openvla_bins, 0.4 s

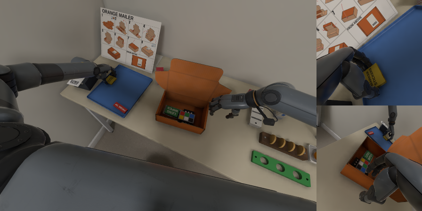R 283 39 597, 0 49 87, -93 -31 18, 52, tips 16 13 124, 27 81 125, 6 82 125, -16 81 121. L -313 -174 851, 1 50 87, -46 77 -44, 54, tips 16 -10 123, 27 -81 125, 6 -81 125, -13 -42 58. Base. Camera 671, 0 -50 -87

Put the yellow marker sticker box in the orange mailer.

128 128 128 128 128 128 139 128 128 128 128 128 128 128 128 128 128 128 128 128 126 124 128 128 128 105 128 128 128 128 128 128 128 128 128 128 128 128 128 128 128
